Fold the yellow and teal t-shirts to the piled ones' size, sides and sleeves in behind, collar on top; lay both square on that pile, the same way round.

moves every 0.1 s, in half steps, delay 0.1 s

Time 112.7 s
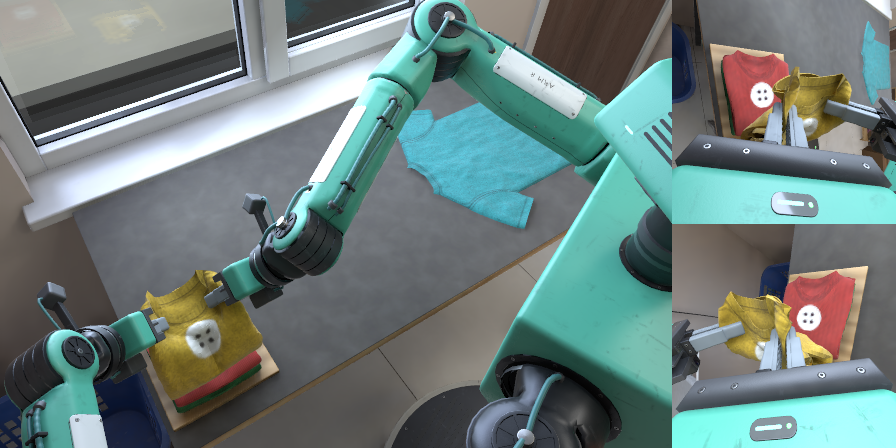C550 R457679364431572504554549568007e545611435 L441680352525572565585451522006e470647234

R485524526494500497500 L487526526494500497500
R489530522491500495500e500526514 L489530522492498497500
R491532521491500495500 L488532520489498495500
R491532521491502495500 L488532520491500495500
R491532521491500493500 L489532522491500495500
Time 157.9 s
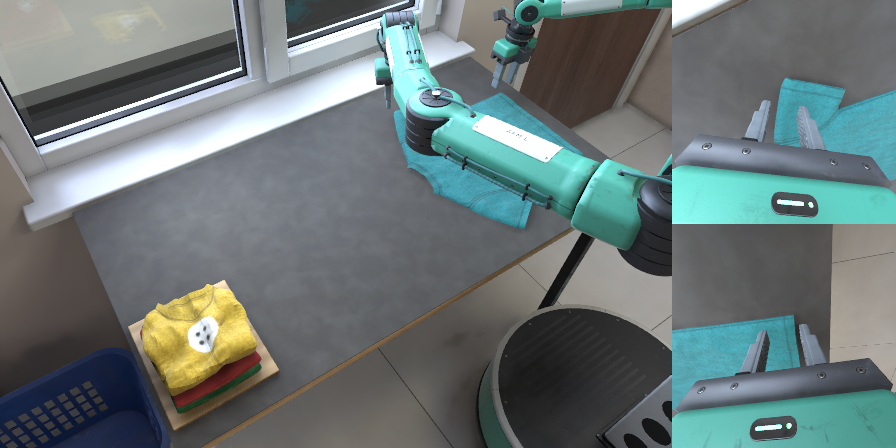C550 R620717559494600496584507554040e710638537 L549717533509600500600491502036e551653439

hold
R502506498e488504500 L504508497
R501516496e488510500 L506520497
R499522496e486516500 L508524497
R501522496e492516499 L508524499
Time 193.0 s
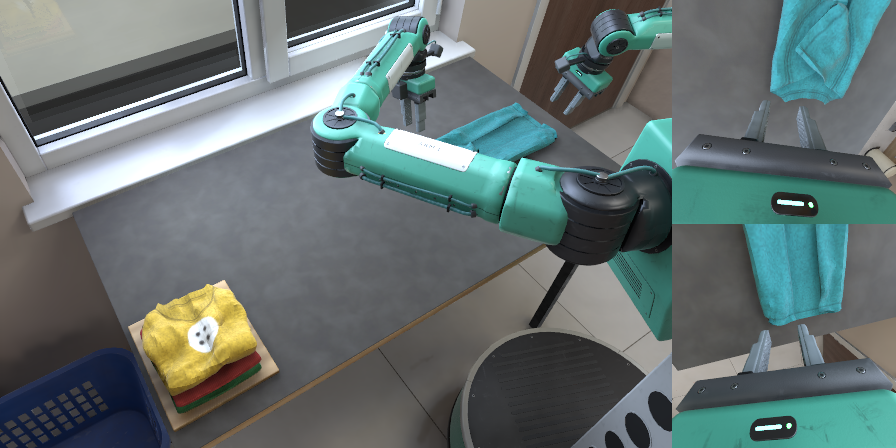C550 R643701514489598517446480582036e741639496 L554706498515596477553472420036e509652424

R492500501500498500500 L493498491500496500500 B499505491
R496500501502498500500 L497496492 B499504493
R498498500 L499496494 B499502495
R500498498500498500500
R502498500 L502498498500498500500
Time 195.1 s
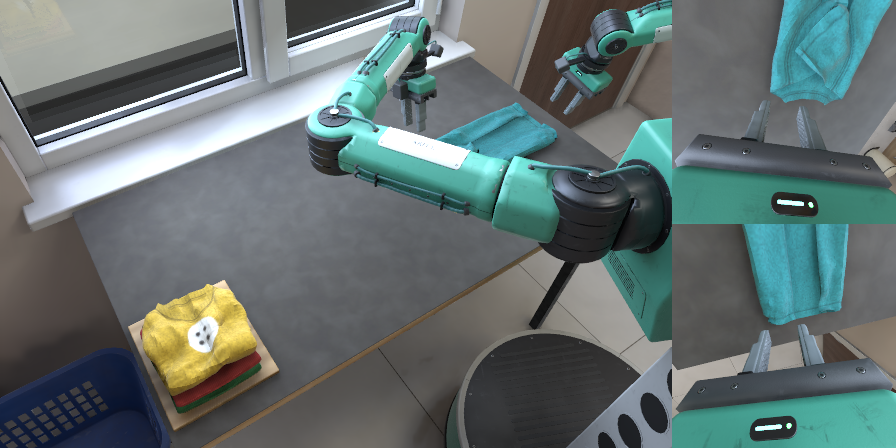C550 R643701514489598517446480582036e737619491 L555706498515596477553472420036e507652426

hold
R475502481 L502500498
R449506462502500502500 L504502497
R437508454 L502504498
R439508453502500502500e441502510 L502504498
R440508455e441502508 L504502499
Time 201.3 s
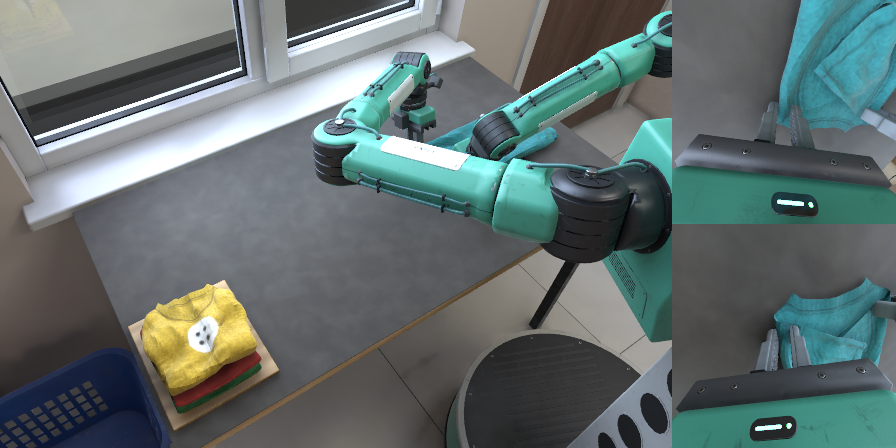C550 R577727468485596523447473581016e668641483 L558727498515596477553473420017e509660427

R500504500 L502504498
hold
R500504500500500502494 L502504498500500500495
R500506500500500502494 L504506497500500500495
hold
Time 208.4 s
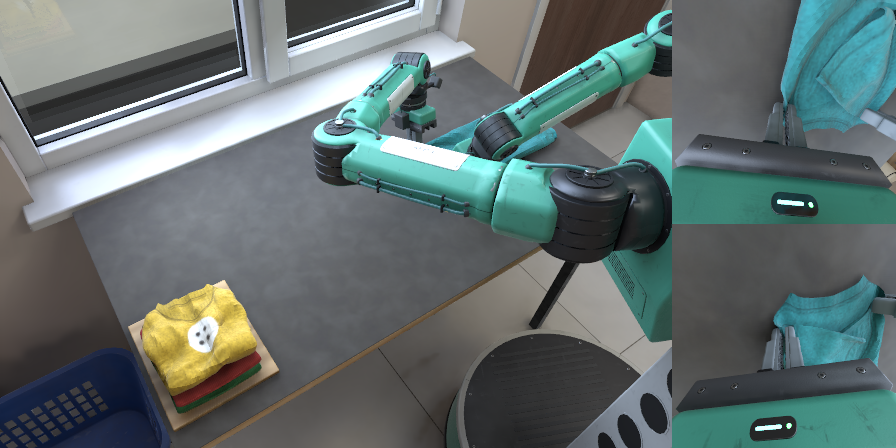C550 R578726469483595525451470582004e668640483 L558727498517595475555470422005e509661427

R513468506508518513500 L517466506484482498500
R517470510506522513500 L519468508486478502500
R522474511502526514500 L522472511488474504500
R524476513500526514500e526488511 L524474513489474506500
R524476515500526512500 L526474513487474506500
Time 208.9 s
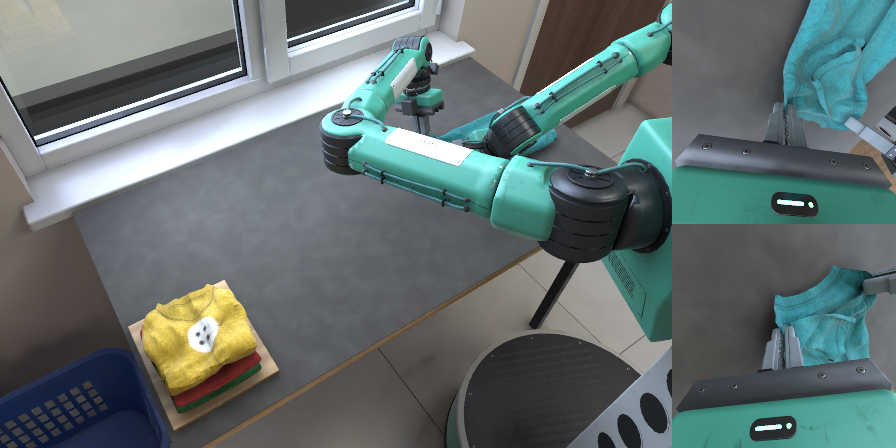C550 R582719472478591534473461588004e674636486 L563719501522592467570461440005e513660433

R524474513500526512500 L526476511487474508500
R524476513498528514500 L524476511489474508500
R524476513498528516500 L524474513489472508500e517488522
R524476515500526514500 L524474513487472508500
R524474515500526514500 L526476511487474508500
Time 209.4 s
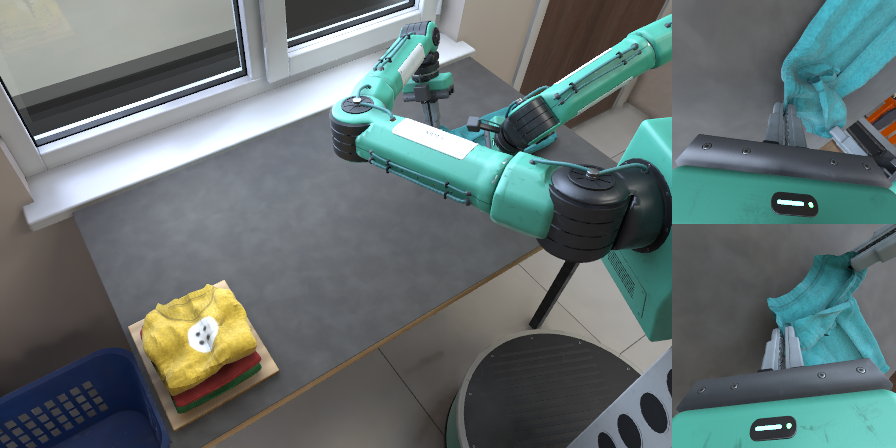C550 R588713476474589538501460592004e681634489 L569713504525589462585461464004e517658439

R524476513498526516500 L524476511487476508500
R524476513498526516500 L526474513487476508500
R524476515498526514500 L526474513485474508500
R524474513498524516500e529494506 L526474511485474508500
R524476513498524516500e533496508 L524474511487474510500
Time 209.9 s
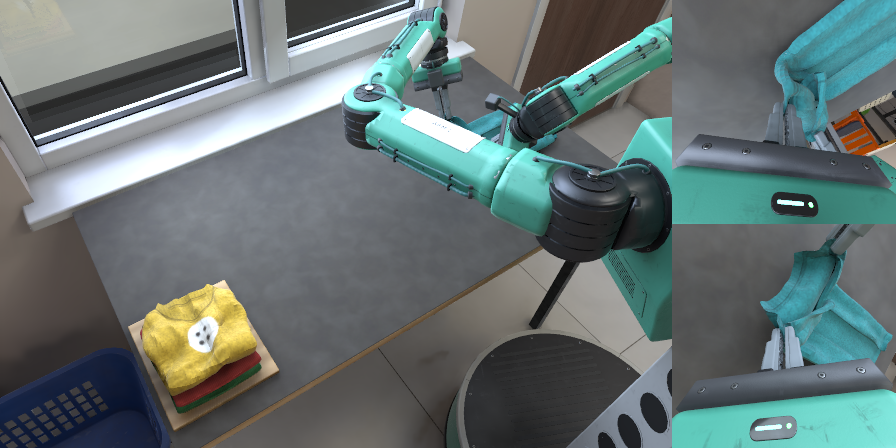C550 R594706480472586543528464589004e690633492 L575707508529585456593464490004e522655445

R524476513498524516500 L524474511487476510500
R524476513498524516500 L524474513485476510500
R524474513498524518500 L526476513485476510500
R524474513498524518500 L526476511485476510500
R524476515496524519500 L526474511485476510500e527484525
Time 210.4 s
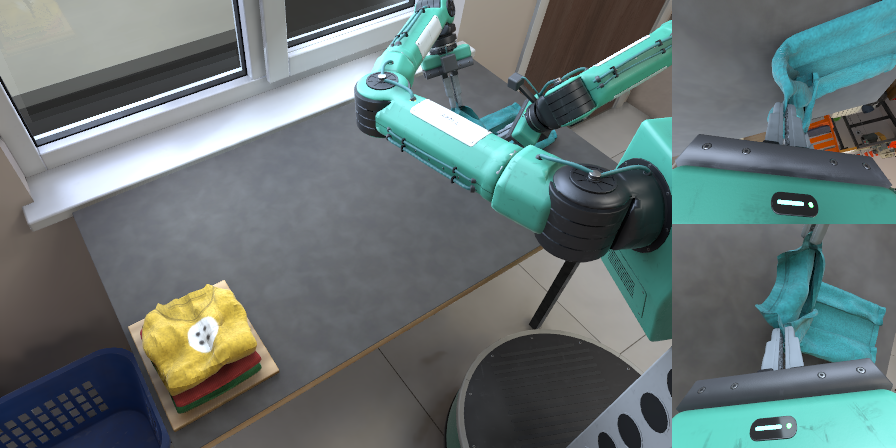C550 R600700484468582548553473581004e698633494 L581701512531582452595473516004e528653451

R522476513496524519500 L524474511485476510500
R524476513496524519500 L526474511485476512500
R524476513496524519500 L524474511485478512500
R524474513496524519500e535504504 L524474513485478512500
R524474515496522519500e533506502 L526476511483478510500
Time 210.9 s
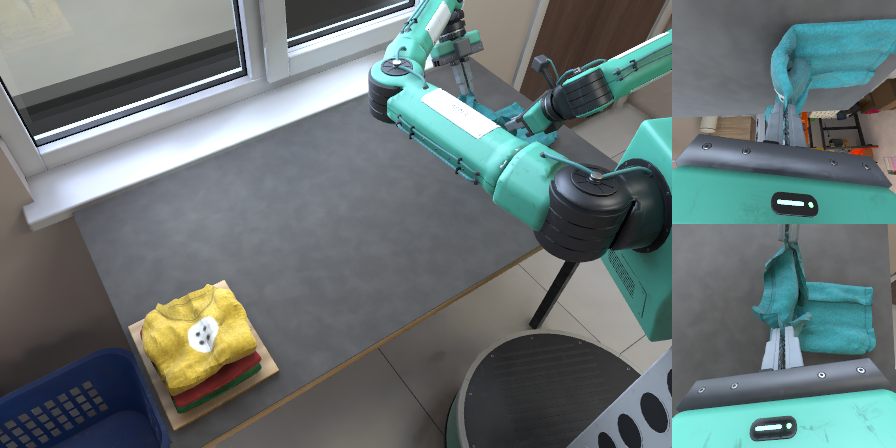C550 R605694489466578553573487567004e707636495 L587694516534578447591487539004e534649456

R524474513496522519500e533510502 L526476511483478512500
R524478513497522521500e530512500 L526478513485478512500
R524496513492522519500e532518500 L526494513488476516500
R526510515488524518500e532530500 L524510513490476519500
R526518515488524516500 L524518515494476519500
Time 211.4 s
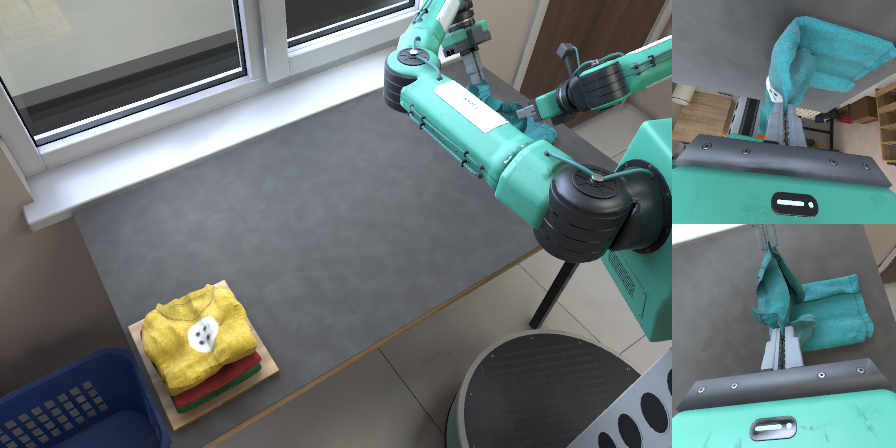C550 R611690493464575556586504551004e716638496 L594691519536575445581505559004e541647461

R526518513488524516500 L526518515494476519500
R526520511488524516500 L526520513494476519500
R526518513488522516500 L526518513495476521500
R526520513488522516500 L524518513495476521500
R526520513488524516500 L524518515494476519500
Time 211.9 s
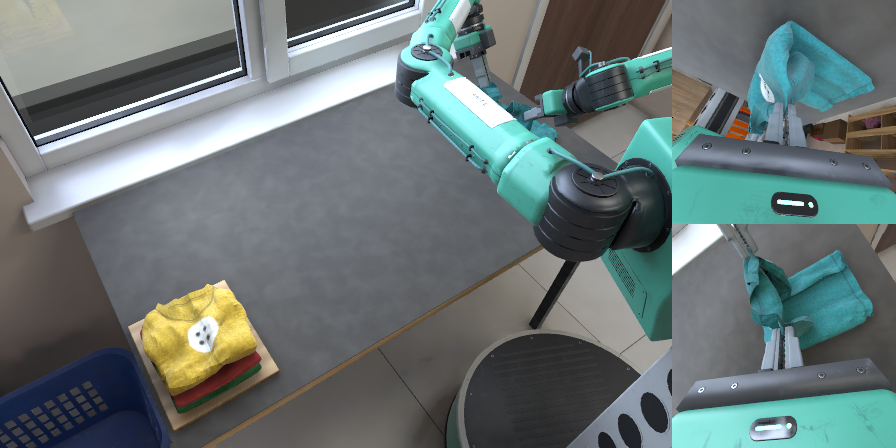C550 R618695497465576554593522529004e724647495 L600696524534578448563522574004e547647465

R526520513488524516500 L524518515496476519500
R526518513488524516500e531530492 L526520513496476519500
R526518515488524516500e533526492 L526518513494476519500
R526520513488524516500 L524518513494474517500
R526520513488524516500 L524518515496474517500
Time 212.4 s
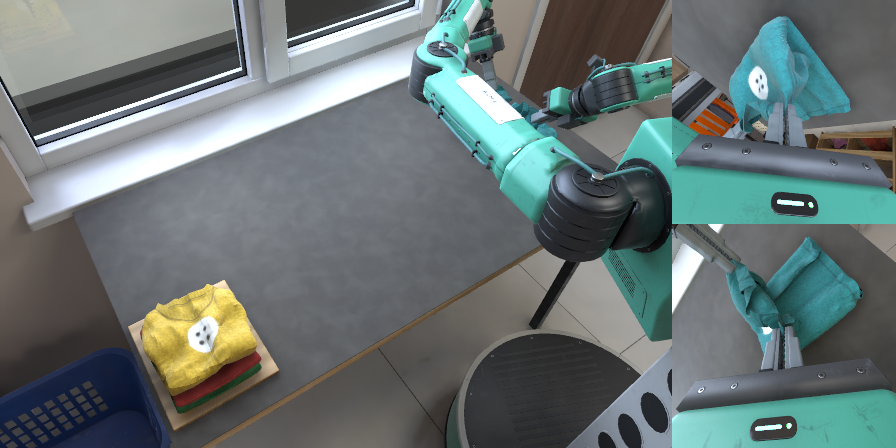C550 R625701501465577553592538505004e733656493 L607702528532581451540536584004e554648468

R524518513488524514500 L524520513496474519500
R524518513488524514500 L524518513496474519500
R526520513488524516500 L524518513496474517500e538498513
R526520513488524516500 L524518515496474517500
R526518513488524514500 L524518515496474517500
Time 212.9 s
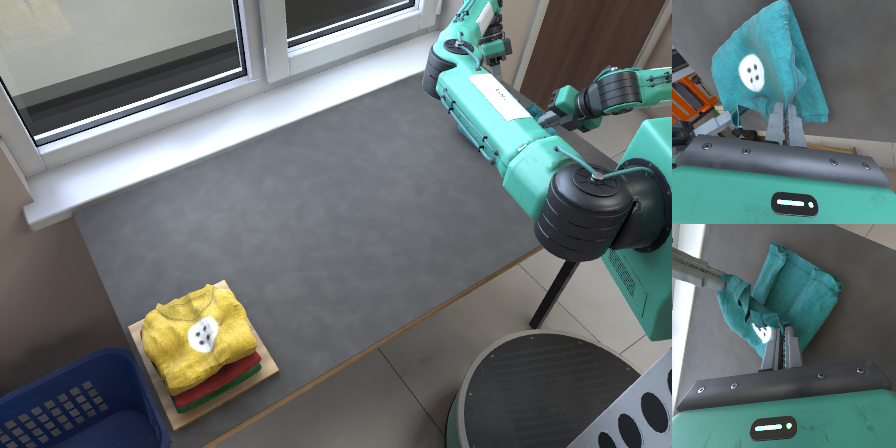C550 R631707505466579551584550479004e741664490 L613707533530584455512544589004e562649471

R526518513488526514500e524522487 L524520513496474517500
R524518513490526515500e524520487 L522520513498474516500
R524518513490524515500 L524518513498474516500
R524520513488524514500 L524518513496472515500
R526520513488524514500 L524518513496472515500
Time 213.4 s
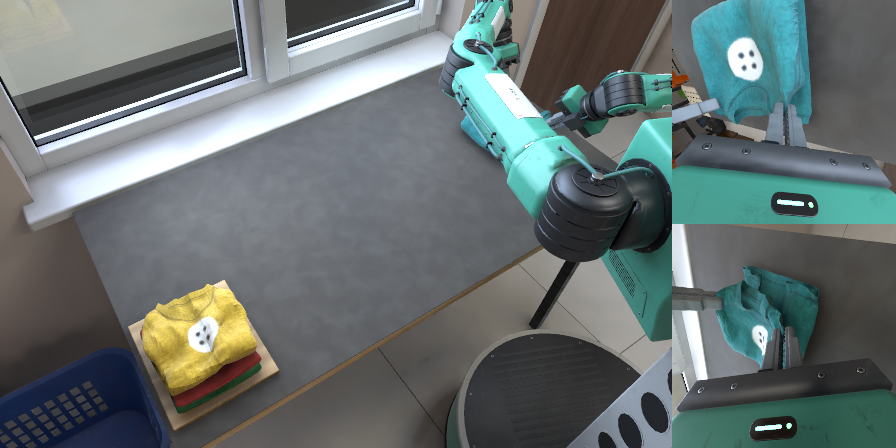C550 R638712509467580550569556455004e748671486 L619713537527587458483547587004e571650473

R524520513490524513500 L522518513498474516500
R519518510489522511500 L517518510500478514500
R515518506491518507500 L515518506502482512500
R511520505491516505500 L511520505501484510500
R510518503491514505500 L509518505503484510500
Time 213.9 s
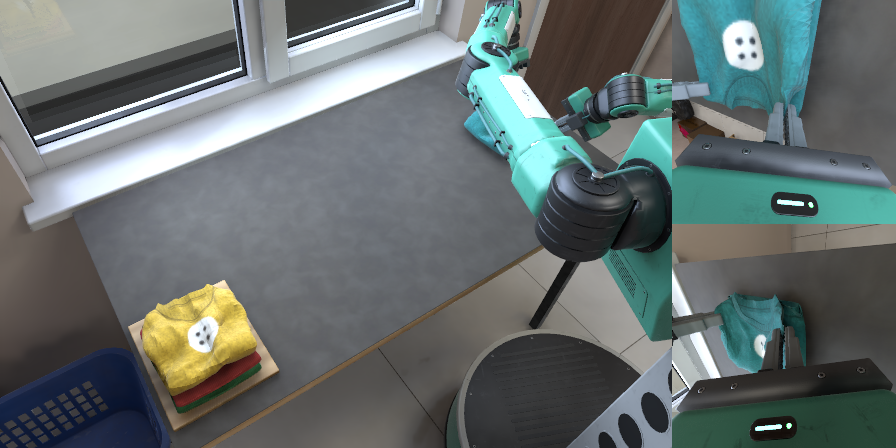C550 R643718512469582548553557437004e753677482 L625718541524590463459544580004e579652474

R506510501 L504510501
L502500498500496502500
hold
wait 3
L497498496
L497498494
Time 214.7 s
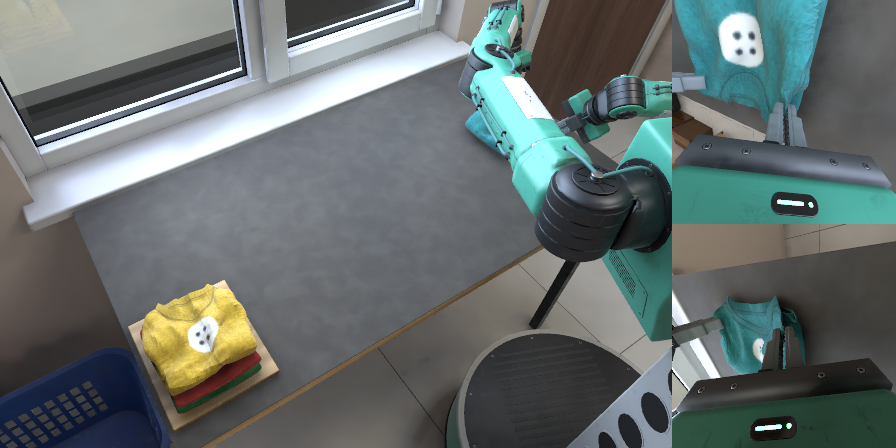C550 R644720513470583547549556433004e754679481 L626721542523590464453543577004e581653474

hold
hold
hold
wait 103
R501500496500502502500 L498498500
R503500494 L496500503
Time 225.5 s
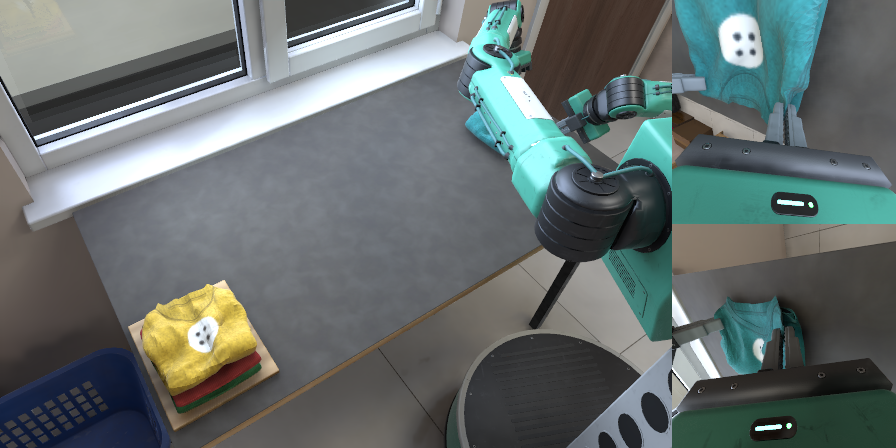C550 R644720513470583547549556433004e754679481 L625721542523591464453543577004e581653474

R503502494502500502500 L494502503
R503500494504500499514e506496499 L496502501500500500514
R501500494502500500500 L496500501
hold
hold
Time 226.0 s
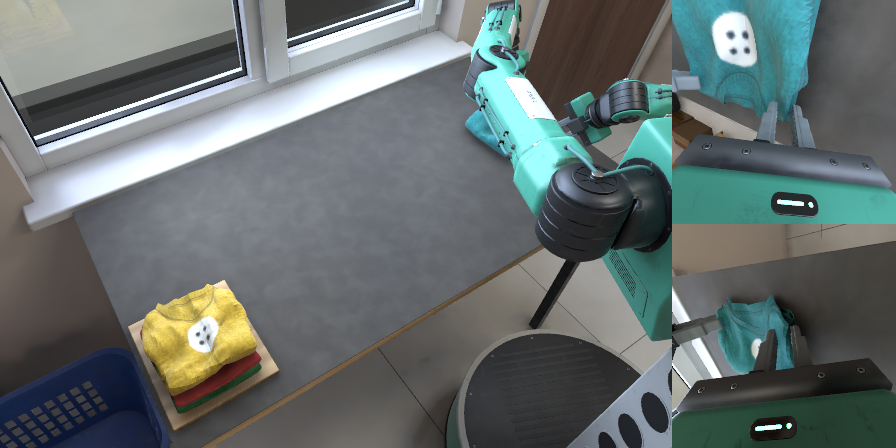C550 R645721512469582548548557433018e755679481 L624721543523590464453543577018e584654475

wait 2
R500498498 L499496496
R505494491 L496492501502500502500
R508490485 L493488507504500503500
R510490483502500502500 L491486509506500503500
R510490483 L491486509506500503500
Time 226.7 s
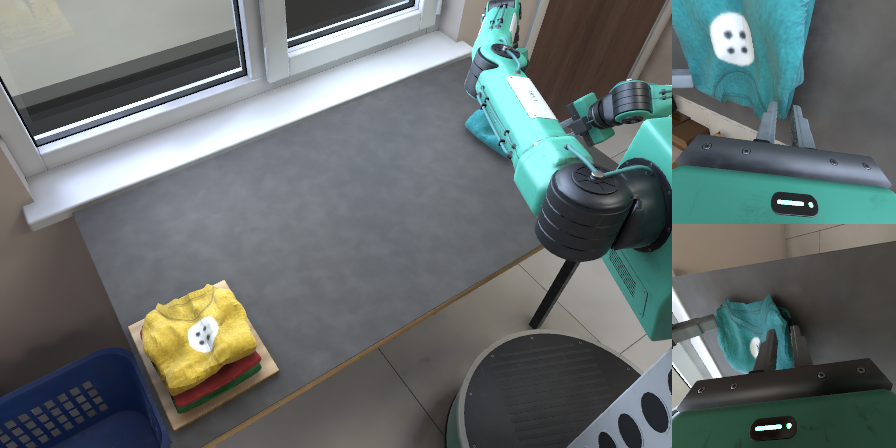C550 R647720510469582548548557433018e756679480 L624720545522591466452540578018e584653475

R510490481 L489486509506500503500
R508488483500500500512 L491486509506502503512
R504480487498500498500 L492480503506502503500
R501472494493500495500 L494474499508504503500
R497470494489500493500 L494468497508506503500
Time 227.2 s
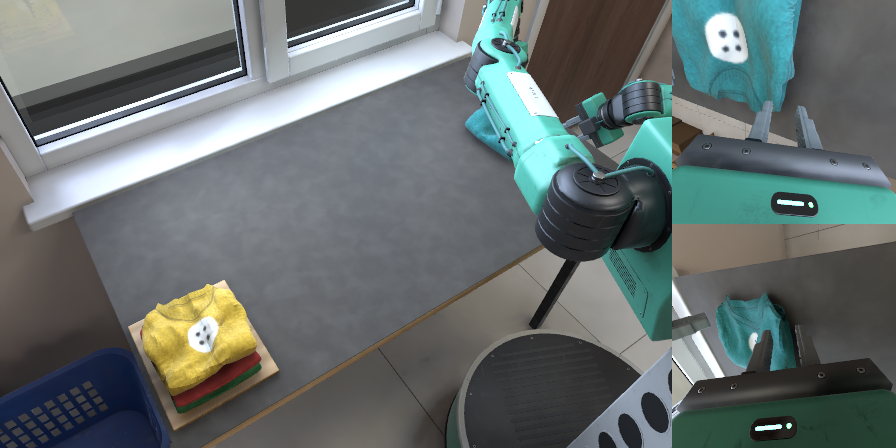C550 R649716506469582547548557433030e758678479 L622716547519594471452534581030e583650475

R497470494489500491500e486472518 L494468497508506503500e478472501
R499468496491500493500 L496470497508506503500
R499470496491500493500 L496470497508506503500
R500482498 L497482496
R500492498498500498500
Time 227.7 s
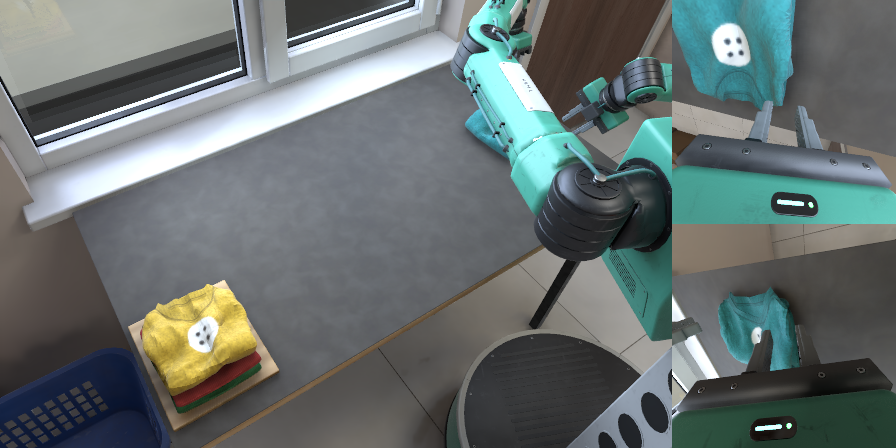C550 R649709506474588540551547428030e755672483 L620709547514596478456526586030e576643474

R500498498
hold
R500498498500500500516 L499496496502502500526
L497494496503516496500
R498500498 L496492499503530494500
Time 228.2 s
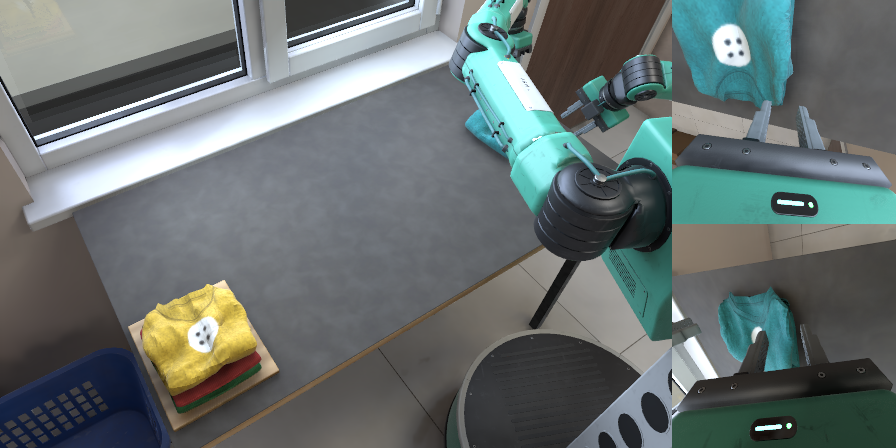C550 R649708506475588539551547428046e755671484 L620708547514597478458526587045e575642474

R496500499498500498500 L494494499505536491500
L496494499505536491500
L496492499505536491500
L496492499505536491500
R498498500498500500500 L496492497505536491500
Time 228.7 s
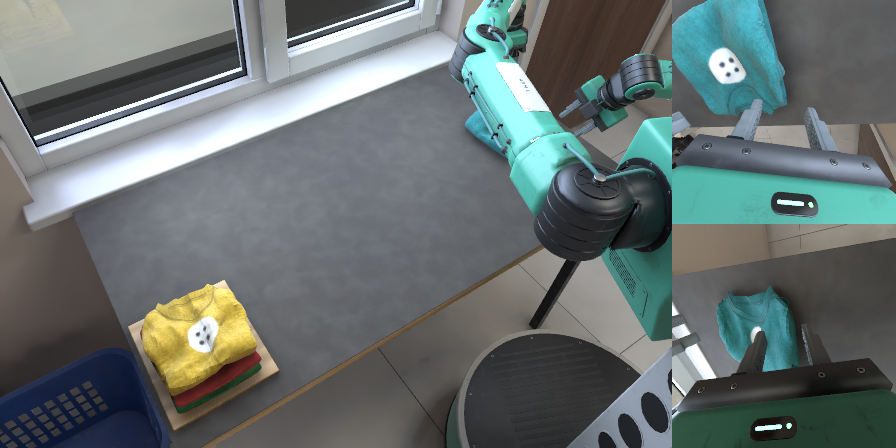C550 R648709506475589538551545427046e754671484 L619707548515596477491524597056e575643474

L494492497505536491500e508498503
L496492499505536491500
R498500498500500498500 L496490499505536491500
R498500498498502498500 L496492499505536491500
L496494499505536491500
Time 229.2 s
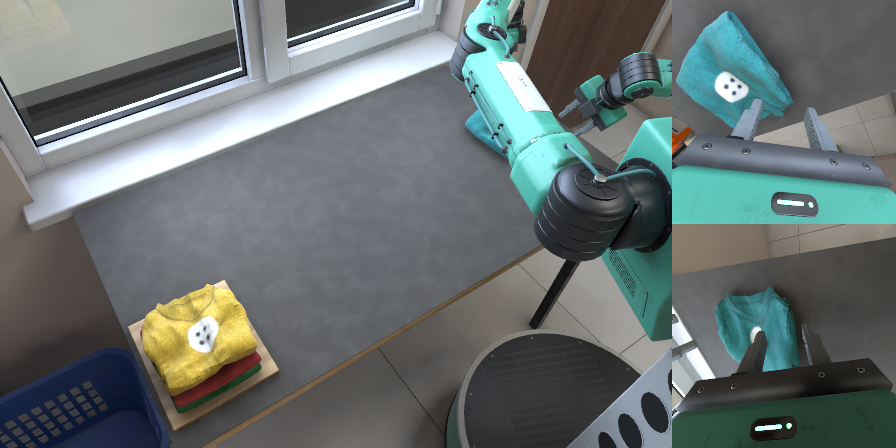C550 R648709506476590537552544427046e753671484 L618705548515596477525519595056e575642474

R498498498 L497496496507538491500
R498498498 L497496496507538491500
R496498499498500498500 L497496496505536491500
L499498496505536491500
L499498496507538491500
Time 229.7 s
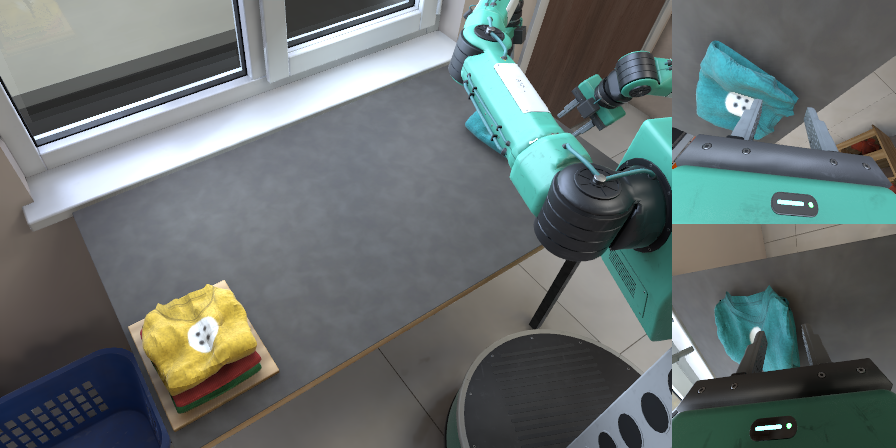C550 R647709506477591536551542425046e752671485 L618705548515596477558511581056e574643474

L499498496507538491500e508498503
R498498498498500500500 L500498498505536491500
L500498498505536491500
R498500498498500498500 L499500496507536491500
L497498496507538491500
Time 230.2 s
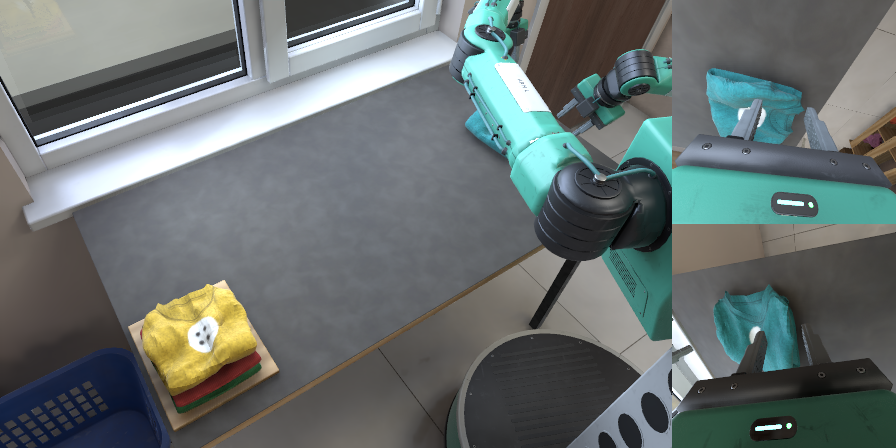C550 R647709506477591534551541425046e752671485 L618705548515596477582501557056e575643474

R496498499 L497496496505538491500
L500496498505536491500
R498500500498502498500 L500498498507536491500
R498502502494502497500 L499498496507538491500
R496502503493500495500 L497498496507538491500
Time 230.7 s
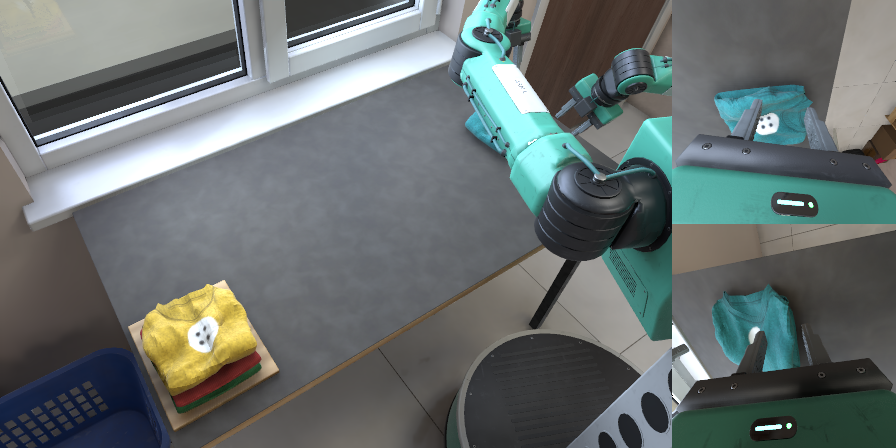C550 R646709506478592533551539424046e750671485 L618705548515596477596491525056e574644474

R494500501494500497500 L499498496505536491500
R494500501494500497500 L499498496505536491500e510500501
R496502503494500497500 L499498496505536491500
R496502503495500495500 L498498498507536491500
R496500501495500495500e489492506 L500498498507538491500
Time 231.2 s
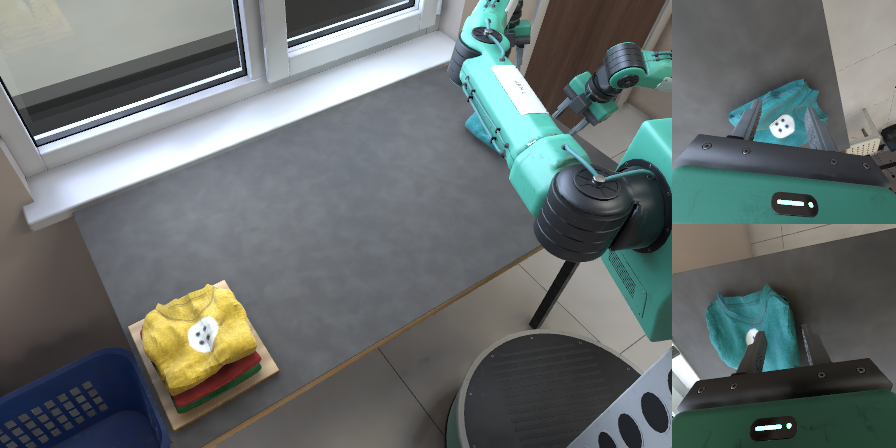C550 R645710507482595527553533421046e747671487 L617705548515596477598482490056e574644474

R496502501494500497500e489490506 L499498496507538491500
R496502503494502497500e489494506 L499498496505536491500
R496502503494502497500 L499500496505536491500
R496502503494500497500 L500498498507538491500
R496502501496500497500 L499498496507538491500
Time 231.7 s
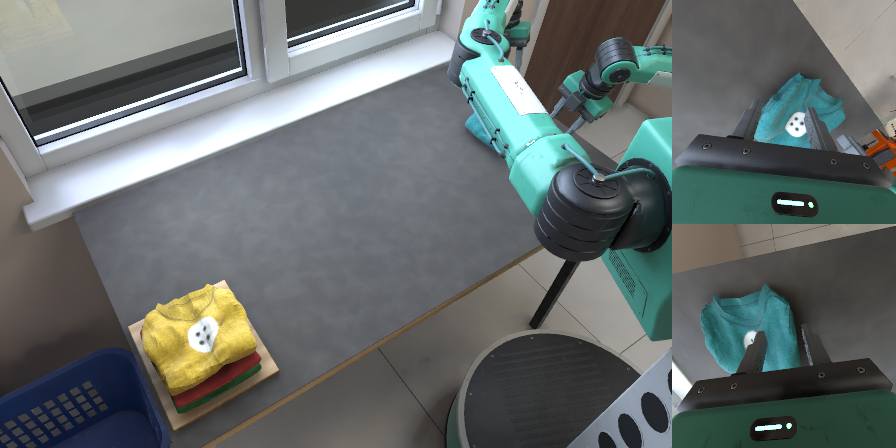C550 R644711508486597521553526419046e744669488 L617705548515596477586476456056e574645474

R496500501496500497500 L499498496505536491500
R496500501494500497500 L499498496505536491500
R496502503494500497500 L499498496507536491500
R496502503493500495500 L499498496507538491500
R496502501 L498498498505534493500e514498500
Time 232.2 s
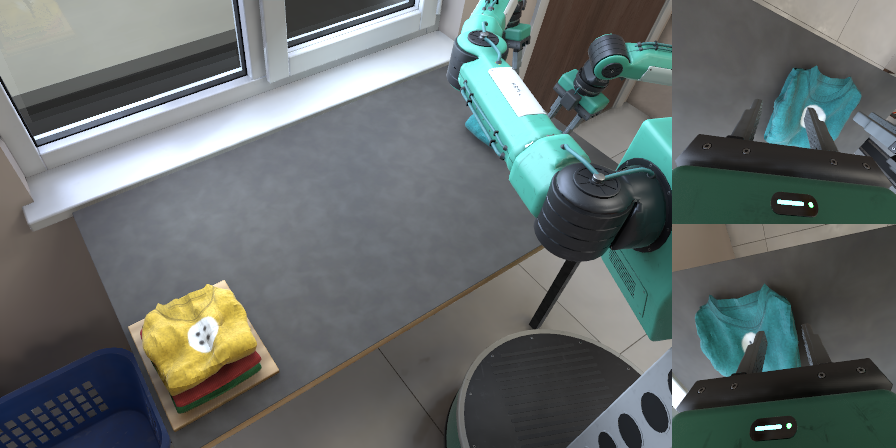C550 R643712509489598516554520418046e741669489 L617705548515596477564473428056e573646474

R496500501498502498500 L500498498503522496500
hold
hold
hold
R500510498
R500524498 L499496496
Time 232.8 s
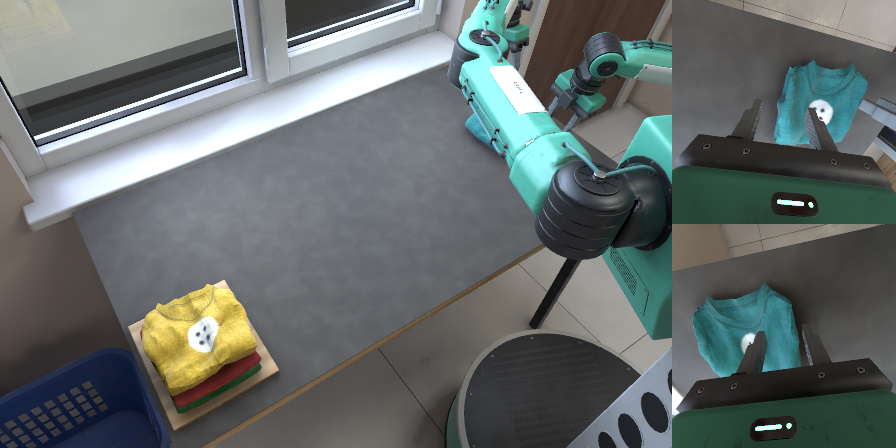C550 R643712509490599514554517417046e739668489 L617705548515596477552472420056e574645474

R500530498
R498530498
R498528498
R498528498
R500520498
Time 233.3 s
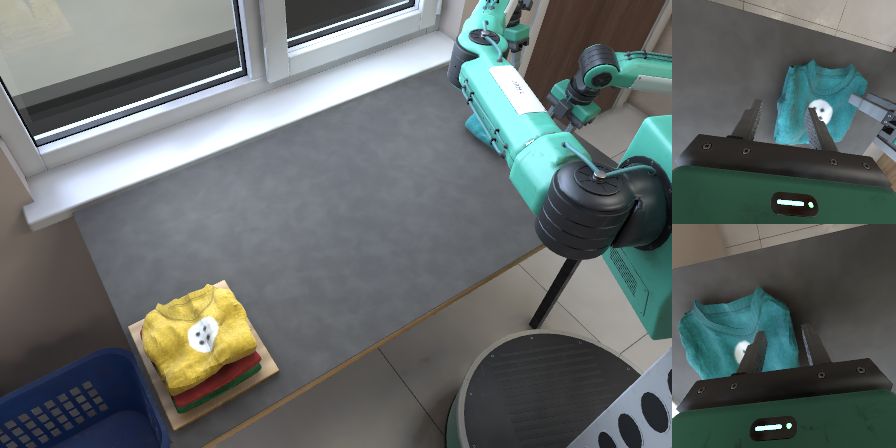C550 R642720510491599514554517417046e739672488 L617705548515596477553472420056e574645474

R500512498
R500510498
R500510498
R500510498
R500510498
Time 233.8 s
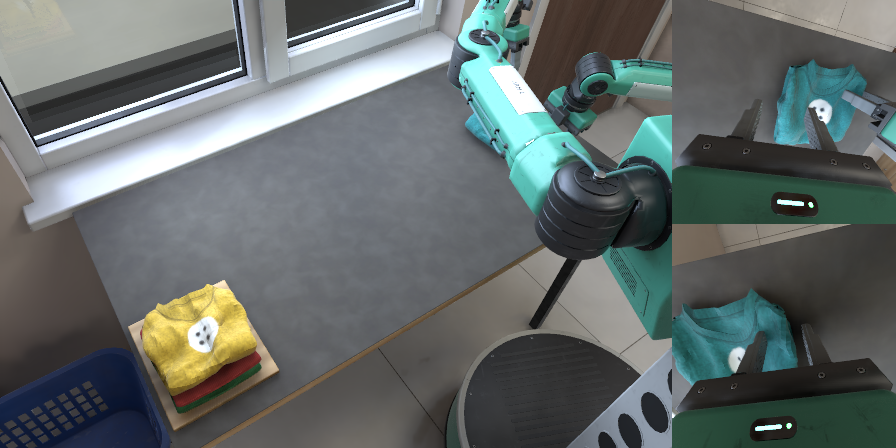C550 R642724510490598514554517417046e739675487 L617705548515596477553472420056e574645474

R500510498
R500508498
R500506498
hold
hold
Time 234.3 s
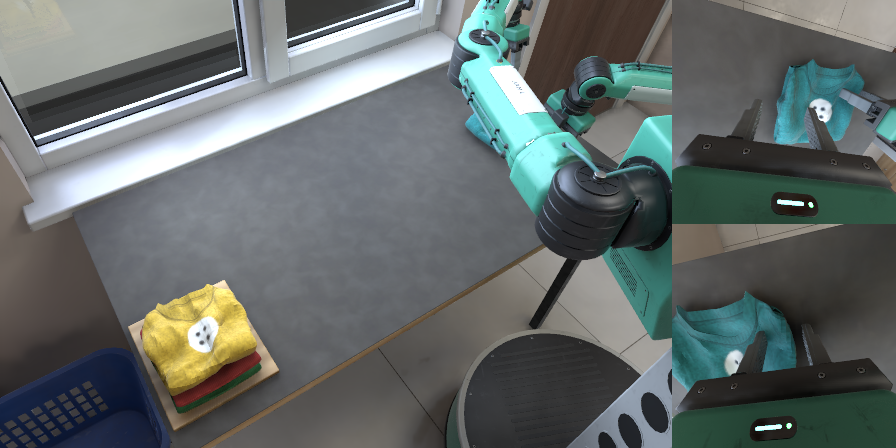C550 R642726509491598514554517417046e739676487 L617705548515596477553472420056e574645474

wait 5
R500504500502500500497
R498504502502500502492
R497504504504500503500
R497504504504500503494
R497504506506500503500
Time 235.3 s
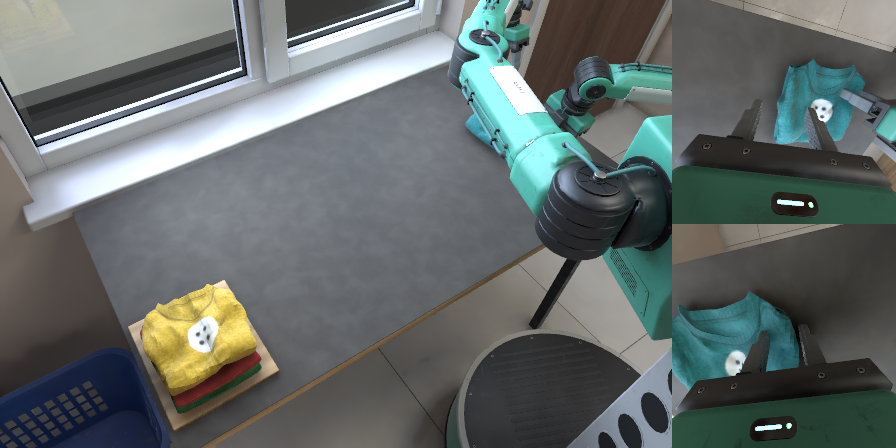C550 R642726510490598516554519418039e739676487 L617705548515596477553472420056e574645474

R497504504506500503492
R497504506507500505500e506498499
R497504504507500505497
R495504505509500505500
R495504505509500507494
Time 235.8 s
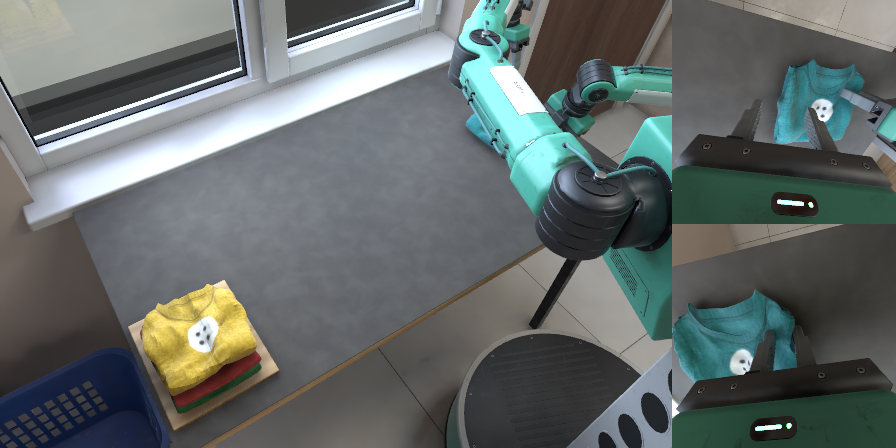C550 R641726511486597521553525419024e741676487 L617705548515596477553472420056e574645474

R495504507511500507500
R497504504511500507497
R497504504511500509500
R496504503511500509497
R497506504513500508500
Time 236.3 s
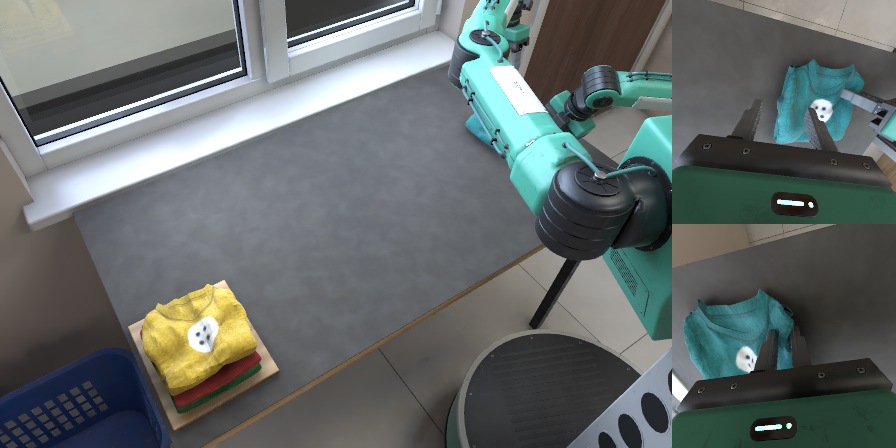C550 R641726512480594529551535422016e743677485 L617705548515596477553472420056e574645474

R497504504515500508497
R497506504515500508500
R497506504513500508494
R497506504513500508494
R498504502513500508500
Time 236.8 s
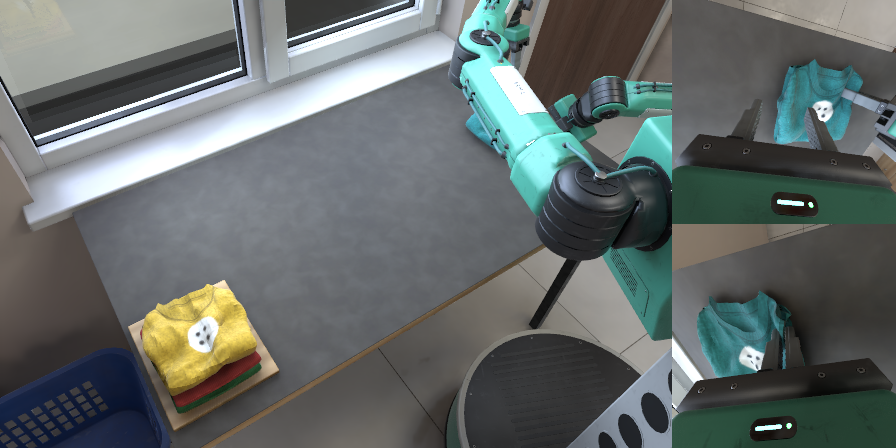C550 R640726513474588540548548426005e747680483 L617705548515596477553472420056e574645474

R498506500509500507500
R498506500
R498506500502500500490
hold
hold
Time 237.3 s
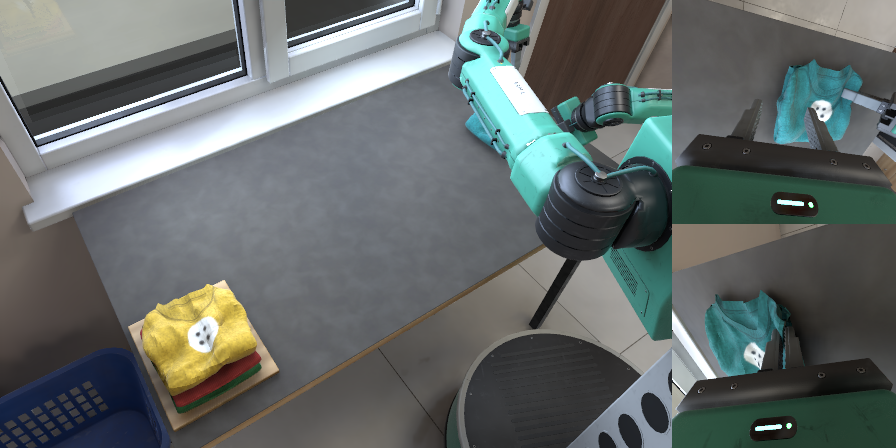C550 R640726513470584546546555430004e749681481 L617705548515596477553472420056e574645474

hold
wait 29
L501508494502500502496
L504516487506500503500
L506518485506500503500
L506518485506500503500
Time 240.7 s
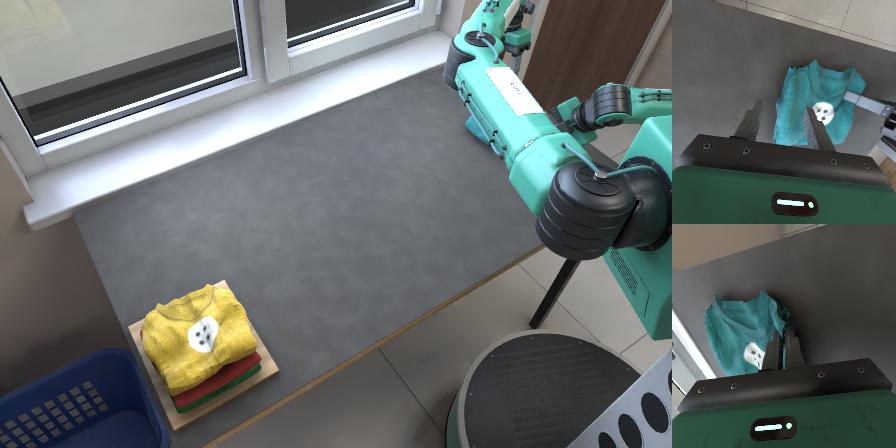C550 R640726513470584546546555430004e749681481 L618707546513597479553475419052e571646473

L506520485507500505500
L506520485507500505500
L506518485506500503500
L506518485506500503500
L508518485506500503500
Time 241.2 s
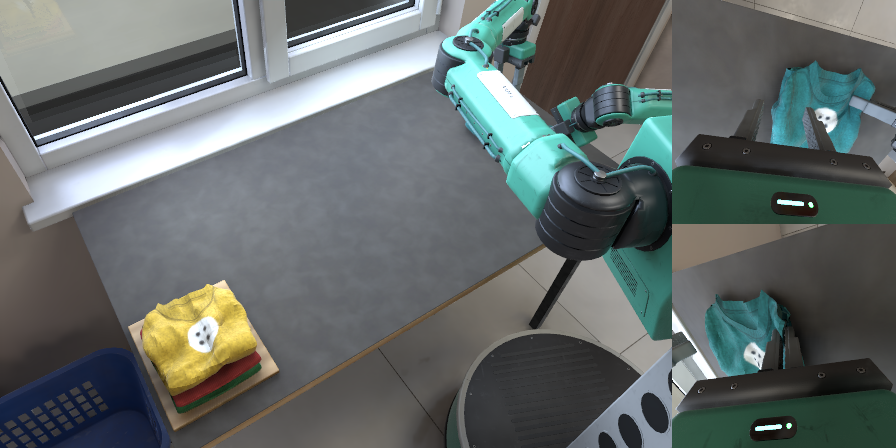C550 R640726513470584546546555430004e749681481 L620712543510598485554483418052e566647472

L506518487504500503500
L503520492
L501522494502500502500
L499522496
L500522498e506506499
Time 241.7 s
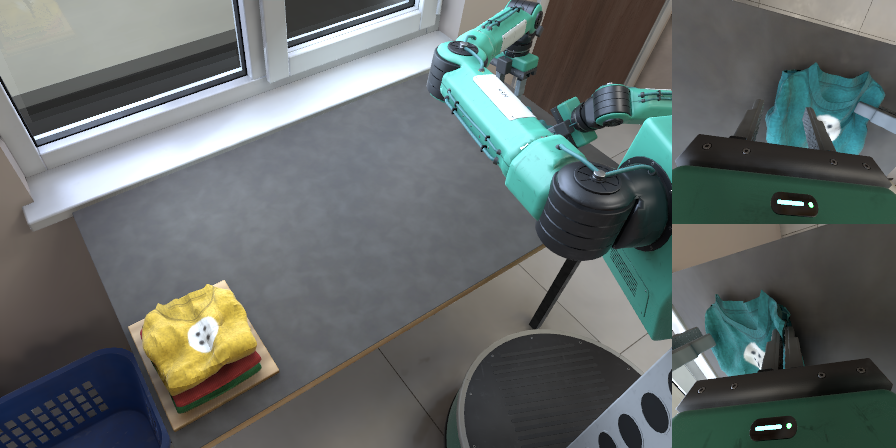C550 R640726513470584546546555430004e749681481 L621718541507599489554487417052e564650471

L500522498502500500500
L502520498
L500518498
L500512498
L498510498
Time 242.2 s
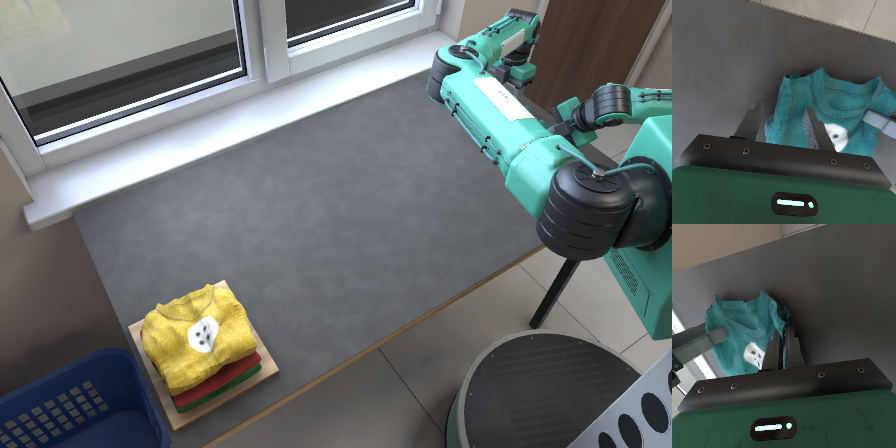C550 R640726513470584546546555430004e749681481 L622724541507599490554487417052e564652471

L500510498
L500510498
L500510498
L498510498
L500510500
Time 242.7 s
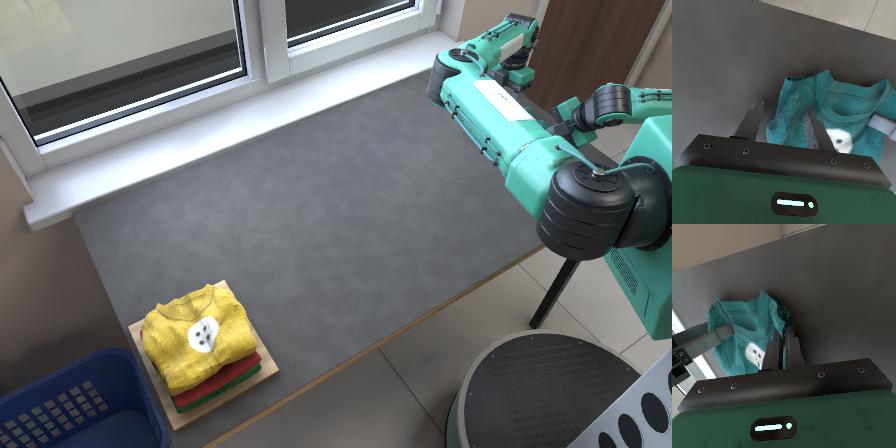C550 R640726513470584546546555430004e749681481 L622727540507599490554487417052e565654471

L500506500
L500502498
hold
hold
L500502498500500500500
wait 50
L500504498502500502497
L501504496502500502492
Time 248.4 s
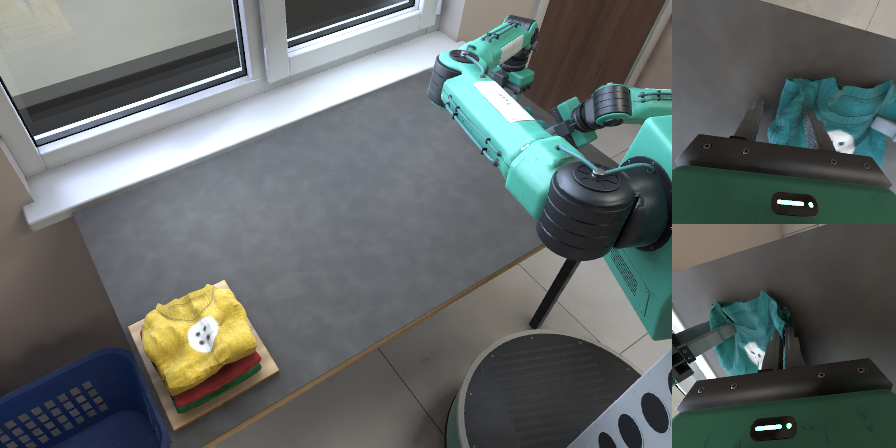C550 R640726513470584546546555430004e749681481 L621727541507599490554488417052e565654471

L503504494
L503502494498500498495
L503502492
L501502494498500498495
L503502494498500498500
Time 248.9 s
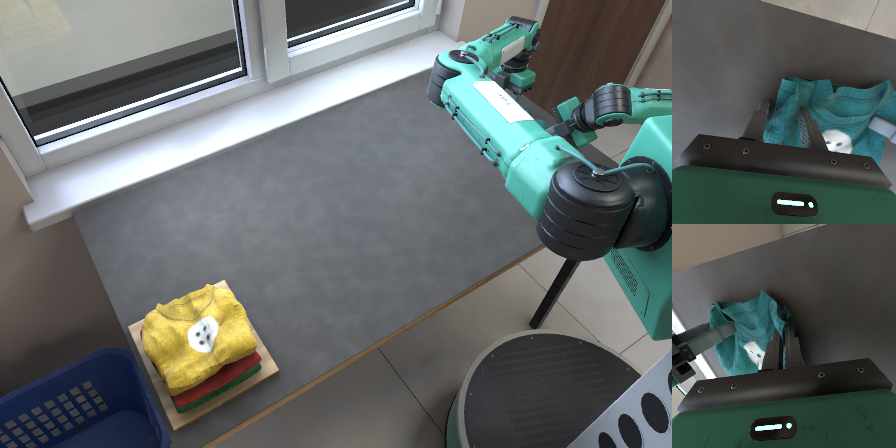C550 R640726513470584546546555430004e749681481 L622728540506599490554488417039e565654471

L501502494496500497493
L503502492496500497500
L501502494496500497497
L503502494
L503502494496500499495
